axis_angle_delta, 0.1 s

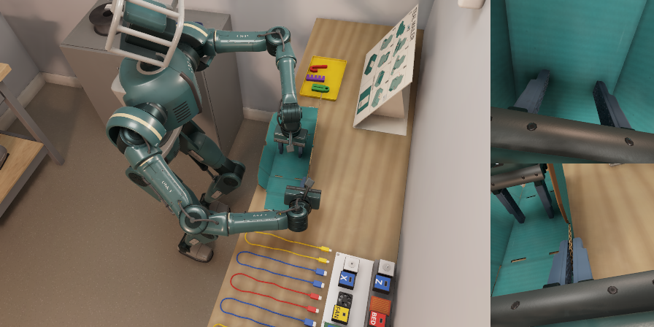R 558 -91 47, -8 91 -41, 100 10 1, 5. L 469 36 15, 0 0 -100, -100 -1 0, 59. Base. Camera 702 -816 1198, -26 52 -81, 94 33 -9

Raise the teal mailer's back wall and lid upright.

right position: 0.0 0.1 -0.1; rotation: 0.61 0.49 0.63 0.6; gripper: 0.7
left position: -0.1 0.0 -1.4; rotation: 0.06 0.40 -0.91 0.5; gripper: 6.0
